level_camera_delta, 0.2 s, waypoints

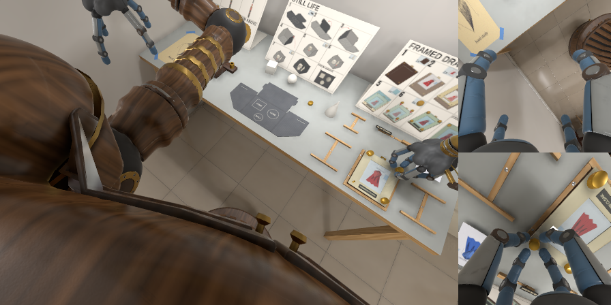R 688 705 261, 0 100 0, -71 0 71, 34, tips 0 -27 179, 27 0 179, 1 26 179, -27 0 179. L -359 425 643, 0 100 0, 89 0 -46, 195, tips 0 110 179, 110 0 179, 0 -110 179, -110 0 179. Base. Camera 743, 0 90 43, 100 0 0

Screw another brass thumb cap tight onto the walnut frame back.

R500500500500453500501t500499499i500500500m500500500r500500500 L500500500500500500500 B500500500
